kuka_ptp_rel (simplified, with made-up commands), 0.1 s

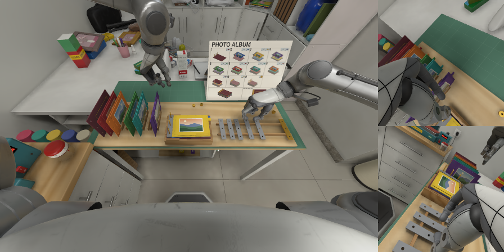R joints 39 81 -38 122 123 -63 -47, 469 -270 102, -12 14 -98, 2 99 14, 11, tips 16 31 122, 18 70 124, 7 47 80, -11 43 71. L joints 115 52 -106 100 -76 77 -43, 567 97 214, -4 -41 -91, -30 -87 40, 5, tips 16 -35 134, 17 -66 135, 7 -47 80, -11 -44 71. Torso joints 621. Base. Head 0 55. Camera 127 -1 540, 57 0 -82, 0 -100 0

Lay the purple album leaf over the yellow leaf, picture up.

R: PTP_REL {A1 -1.51, A2 0.63, A3 0.32, A4 -2.24, A5 1.07, A6 -1.03, A7 -3.41}
R: GRIP(11.5)
L: PTP_REL {A1 1.88, A2 -1.58, A3 -2.23, A4 2.18, A5 -2.59, A6 1.36, A7 7.75}
L: GRIP(5.2)
SET_torso({t1 -1.2})
